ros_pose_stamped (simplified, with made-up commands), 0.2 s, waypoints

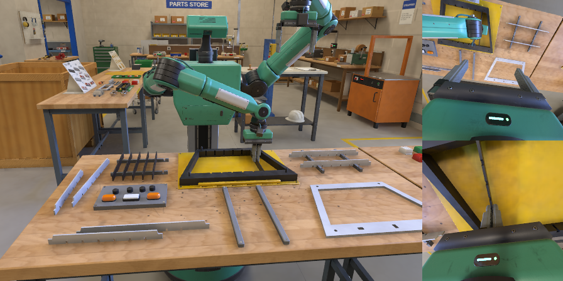R 429 180 26, 0 -1 -100, 0 -100 1, 3. L 487 278 464, 0 0 -100, 0 100 0, 110. Base. Camera 1516 -127 509, -93 10 -34, 11 99 1
right_pose: {position: {x: 0.4289, y: 0.1804, z: 0.0264}, orientation: {x: 1.000, y: -0.002, z: 0.001, w: 0.003}}
right_gripper: {position: 0.0032}
left_pose: {position: {x: 0.4870, y: 0.2776, z: 0.4641}, orientation: {x: 0.000, y: -1.000, z: 0.001, w: 0.001}}
left_gripper: {position: 0.1100}
base: {forward: 0.0000, left: 0.0000, turn_left: 0.000}

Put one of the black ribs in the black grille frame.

right_pose: {position: {x: 0.4291, y: 0.1803, z: 0.0267}, orientation: {x: 1.000, y: -0.003, z: 0.001, w: 0.003}}
right_gripper: {position: 0.0242}
left_pose: {position: {x: 0.4870, y: 0.2775, z: 0.4641}, orientation: {x: 0.000, y: -1.000, z: 0.001, w: 0.001}}
base: {forward: 0.0000, left: 0.0001, turn_left: 0.000}
